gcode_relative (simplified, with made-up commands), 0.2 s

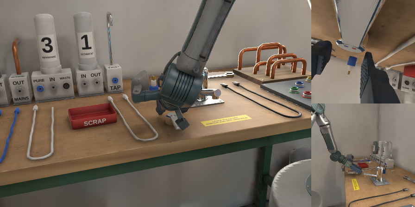R 407 317 35, 84 1 -55, -1 100 0, 54. Camera -399 479 360, 92 -16 -35, -19 -98 -3

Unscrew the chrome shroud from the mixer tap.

G91 G1 X-15.0 Y-0.1 Z17.6
